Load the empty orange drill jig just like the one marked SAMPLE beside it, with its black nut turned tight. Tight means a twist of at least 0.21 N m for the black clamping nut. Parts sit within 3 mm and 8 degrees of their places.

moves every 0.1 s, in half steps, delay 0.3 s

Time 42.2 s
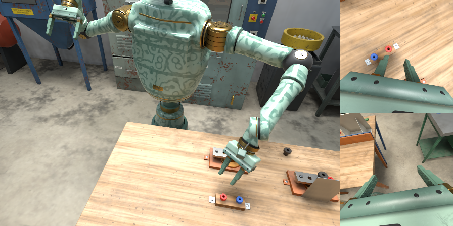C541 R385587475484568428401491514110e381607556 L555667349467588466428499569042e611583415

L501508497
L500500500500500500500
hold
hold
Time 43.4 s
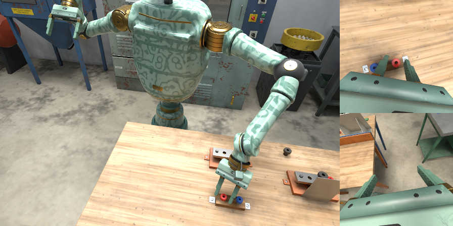C541 R384587475484568428401491513110e381607556 L553678342474588460417501556042e604587409

L500500500500500500460
L500500500500500500460
hold
hold
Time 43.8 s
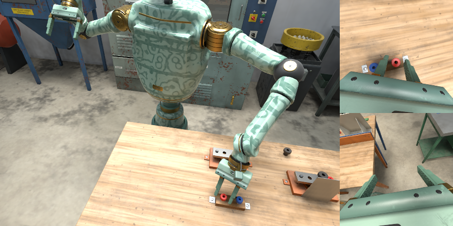C541 R384587475484568428401491513110e381607556 L553678342474588460417501556026e604587409

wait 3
L502498499
hold
hold
L500500500
hold
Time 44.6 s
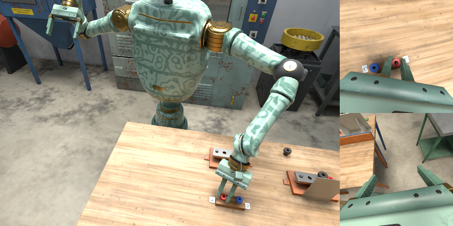C541 R385587475484568428401491513110e381607556 L553678342474588460417501556023e604587409

L500496500
L500482500
L501466502
L503452503
L508448510500498500500
L521446535500494500500
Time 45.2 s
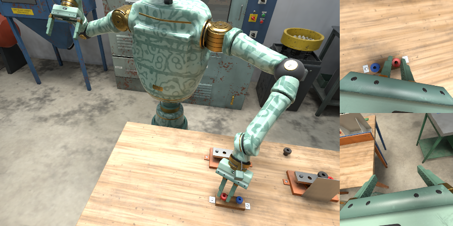C541 R384587475484568428401491513110e381607556 L553674342474588460417501556023e606586410

L534446560500492500500
L544456576500490500500
L549468584500490500500
L552482587503490501500
